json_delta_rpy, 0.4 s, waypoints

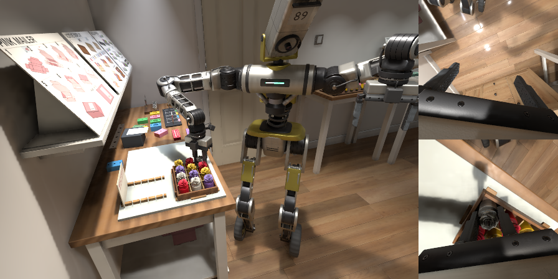R 326 -272 59, 1 0 -100, 15 99 0, 36. L 330 331 303, 0 0 -100, 0 100 0, 110. Base. Camera 1065 116 597, -81 -37 -46, -38 92 -7

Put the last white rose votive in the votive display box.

{"right": {"position": {"x": -0.2, "y": 0.1, "z": 0.1}, "grip": 0.43}}
